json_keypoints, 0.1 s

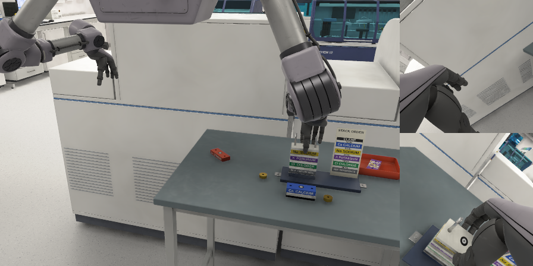R 317 -385 127, 0 2 -100, 100 4 0, 42, tips 15 17 125, 23 75 126, 5 74 126, -13 73 122, -32 67 110. L 397 395 289, 0 0 -100, -100 0 0, 96, tips 15 12 123, 26 -105 124, 5 -106 125, -16 -106 122, -40 -102 103. Base. Camera -837 -344 628, 89 26 -38, 27 -96 -1
{"right": {"points": [316.7, -387.1, 246.5, 285.5, -386.5, 126.5, 347.7, -383.9, 126.5], "thumb": [15.1, 17.2, 124.6], "index": [23.0, 74.8, 125.6], "middle": [5.0, 74.2, 125.6], "ring": [-13.1, 73.3, 121.8], "little": [-32.2, 66.9, 109.6]}, "left": {"points": [397.4, 395.3, 409.4, 339.4, 395.2, 289.4, 455.4, 395.2, 289.5], "thumb": [15.0, 12.0, 123.1], "index": [25.9, -105.4, 124.4], "middle": [5.0, -106.2, 125.3], "ring": [-16.1, -106.3, 121.7], "little": [-39.7, -102.0, 103.2]}, "base": [0.0, 0.0, 0.000]}

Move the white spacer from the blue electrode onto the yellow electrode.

{"right": {"points": [316.7, -387.2, 256.7, 284.6, -386.6, 136.7, 348.6, -384.0, 136.7], "thumb": [15.0, 16.2, 124.1], "index": [23.0, 76.9, 125.7], "middle": [5.0, 76.2, 125.7], "ring": [-13.1, 75.4, 121.8], "little": [-32.7, 69.9, 109.6]}, "base": [0.1, -0.2, 0.000]}
